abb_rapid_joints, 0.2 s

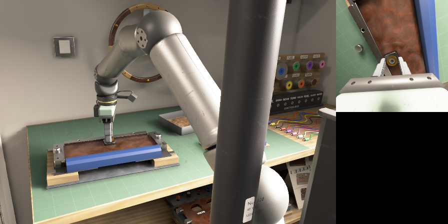R joints -21 38 -14 82 10 61 116, 619 127 925, 0 0 -100, -94 35 0, 37. Torso joints 468. Base. Camera -287 352 1333, 84 -43 -32, -44 -90 2
MoveAbsJ [-21.1,38.4,-13.5,82.2,9.9,60.5,116.3], vmax, fine, tool0;
g_MoveTo 36.6;
Set_torso [468.2];
Set_base [0.0,0.0,0.0];

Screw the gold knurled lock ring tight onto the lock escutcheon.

MoveAbsJ [-16.9,37.8,-7.1,82.4,5.1,60.0,90.8], vmax, fine, tool0;
Set_base [0.0,-0.2,0.0];
